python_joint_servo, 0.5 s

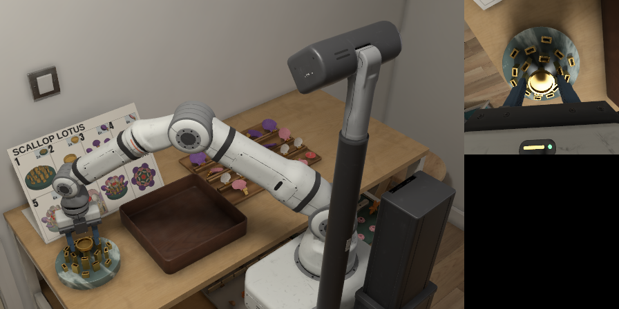R joints -43 51 74 -1 55 61, 542 445 92, 0 -1 -100, -31 -95 1, 55. Torso joints 512. Base. Camera -575 844 1205, 62 -52 -59, -64 -77 0
arm.servo_j([-0.749, 0.898, 1.299, -0.011, 0.953, 1.068])
arm.gripper.move(0.055)
torso.move(0.512)
base.move(0.000, 0.000, 0.000)

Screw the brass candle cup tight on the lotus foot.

arm.servo_j([-0.752, 0.897, 1.304, -0.022, 0.944, 0.042])
